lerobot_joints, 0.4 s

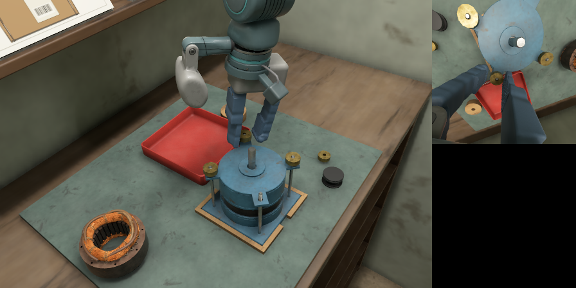R joints 33 36 98 11 43 18, 538 -295 122, 12 7 -99, 84 52 14, 31. Torso joints 248. Camera 412 180 545, 25 -71 -66, -96 -28 -6
{"j1.pos": 33.2, "j2.pos": 35.7, "j3.pos": 98.1, "j4.pos": 10.8, "j5.pos": 42.8, "j6.pos": 17.5, "grip.pos": 35, "t1.pos": 247.9}

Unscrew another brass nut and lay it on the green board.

{"j1.pos": 31.8, "j2.pos": 34.4, "j3.pos": 100.7, "j4.pos": 2.7, "j5.pos": 36.5, "j6.pos": 77.5, "grip.pos": 35, "t1.pos": 247.9}
